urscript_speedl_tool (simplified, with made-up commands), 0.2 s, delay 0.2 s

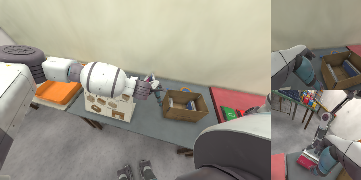R 560 685 113, 0 100 0, -87 0 -50, 51, tips 22 22 153, 30 93 155, 6 94 154. L 170 518 364, 49 87 -7, -13 -1 -99, 119, tips 21 14 152, 30 -130 154, 6 -130 155. Base. Head -14 52. Camera 771, 0 78 62, 100 0 0

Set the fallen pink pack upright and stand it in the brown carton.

right: speedl(in_tool([0.000, 0.000, 0.000, 0.00, 0.00, 0.00]), a=5)
right: rq_move(177)
right: set_thumb([0.000, 0.036, 0.000])
right: set_index([0.000, -0.031, 0.000])
right: set_middle([0.000, -0.036, 0.000])
left: speedl(in_tool([0.000, 0.000, 0.000, 0.00, 0.00, 0.00]), a=5)
left: rq_move(0)
left: set_thumb([0.000, 0.000, 0.000])
left: set_index([0.000, 0.000, 0.000])
left: set_middle([0.000, 0.000, 0.000])
set_base([0.000, 0.000, 0.00])
set_head([0.00, 0.00])
